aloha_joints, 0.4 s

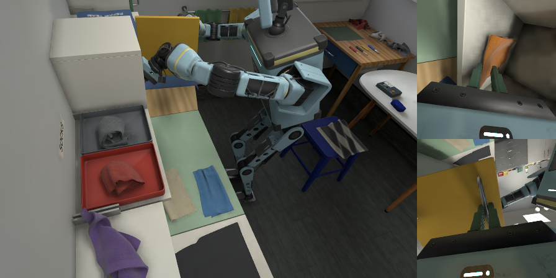R joints 74 46 -39 108 130 -62 -51, 453 -99 390, -10 98 -18, -99 -10 0, 10. L joints 129 13 -110 79 56 -68 -3, 705 75 334, 78 13 -61, 61 10 79, 21. Torso joints 444. Base. Camera 574 979 1012, -17 -64 -75, -98 15 10
[2.247, 0.226, -1.912, 1.371, 0.970, -1.179, -0.047, 0.19, 1.299, 0.811, -0.676, 1.884, 2.272, -1.079, -0.898, 0.09, 0.444, 0.000, 0.000, 0.000]

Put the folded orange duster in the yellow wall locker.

[2.272, 0.251, -1.915, 1.488, 0.934, -1.230, 0.035, 0.23, 1.295, 0.809, -0.677, 1.879, 2.269, -1.074, -0.899, 0.00, 0.445, 0.000, 0.000, 0.000]
